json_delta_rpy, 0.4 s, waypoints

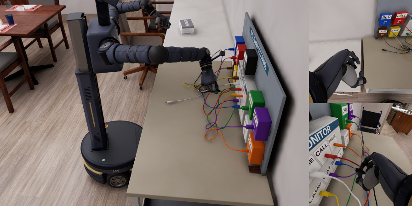R 626 -439 115, 41 -21 -89, -42 -91 2, 1, tips 18 34 107, 18 56 109, 6 45 62, -10 43 56, -22 42 51. L 438 251 224, 4 -50 -87, -100 -7 0, 13, tips 17 -27 107, 17 -67 107, 6 -43 74, -10 -40 66, -21 -39 59. Base. Camera 173 -1664 941, 7 82 -57, 99 -12 -4

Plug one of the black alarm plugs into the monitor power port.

{"right": {"position": {"x": 5.4, "y": -57.6, "z": 67.5}, "rotation": {"roll": -4.1, "pitch": 0.9, "yaw": 4.6}, "grip": 0.00, "thumb": {"thumb_x": 0.5, "thumb_y": 7.4, "thumb_z": -3.7}, "index": {"index_x": 1.7, "index_y": -7.5, "index_z": -4.5}, "middle": {"middle_x": 0.0, "middle_y": -0.8, "middle_z": 0.6}, "ring": {"ring_x": -0.1, "ring_y": 0.2, "ring_z": -0.4}, "little": {"little_x": 0.4, "little_y": 0.0, "little_z": 0.1}}, "left": {"position": {"x": -0.6, "y": 0.3, "z": 0.1}, "thumb": {"thumb_x": -0.1, "thumb_y": 0.0, "thumb_z": 0.0}, "index": {"index_x": -0.1, "index_y": -0.1, "index_z": 0.0}, "middle": {"middle_x": -0.1, "middle_y": 0.0, "middle_z": 0.1}, "little": {"little_x": -0.5, "little_y": 0.7, "little_z": -0.7}}}
